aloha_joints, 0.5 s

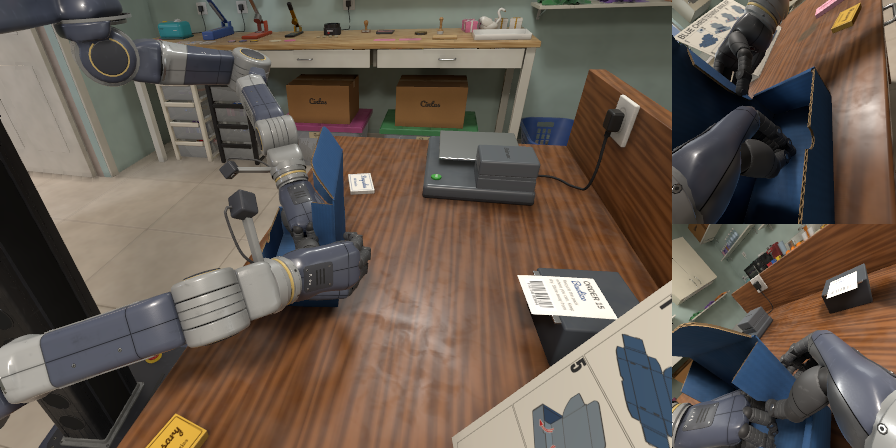R joints 58 33 -70 92 83 -44 25, 535 -61 107, 0 94 -34, 100 0 0, 38, tips 14 9 124, 21 62 125, 4 62 125, -12 63 122, -28 63 109. L joints 40 74 -106 98 69 -31 3, 466 6 16, 8 -14 -99, -48 86 -16, 0, tips 14 -48 121, 23 -48 125, 4 -49 124, -12 -51 122, -28 -53 109. Torso joints 480. Base. Camera 589 -541 448, -10 84 -54, 100 9 -4
[0.697, 1.284, -1.844, 1.713, 1.203, -0.545, 0.047, 0.00, 0.014, -0.048, 0.121, 0.023, -0.048, 0.125, 0.004, -0.049, 0.124, -0.012, -0.051, 0.122, -0.028, -0.053, 0.109, 1.013, 0.567, -1.229, 1.608, 1.451, -0.777, 0.428, 0.39, 0.014, 0.009, 0.124, 0.021, 0.062, 0.125, 0.004, 0.062, 0.125, -0.012, 0.063, 0.122, -0.028, 0.063, 0.109, 0.480, 0.000, 0.000, 0.000]

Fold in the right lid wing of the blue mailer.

[0.691, 1.270, -1.863, 1.698, 1.194, -0.549, 0.045, 0.00, 0.015, -0.055, 0.117, 0.022, -0.043, 0.122, 0.003, -0.047, 0.123, -0.012, -0.051, 0.122, -0.028, -0.053, 0.109, 0.998, 0.572, -1.226, 1.604, 1.445, -0.768, 0.439, 0.28, 0.015, 0.009, 0.125, 0.021, 0.051, 0.126, 0.004, 0.052, 0.126, -0.012, 0.052, 0.122, -0.028, 0.054, 0.109, 0.479, 0.000, 0.000, 0.000]
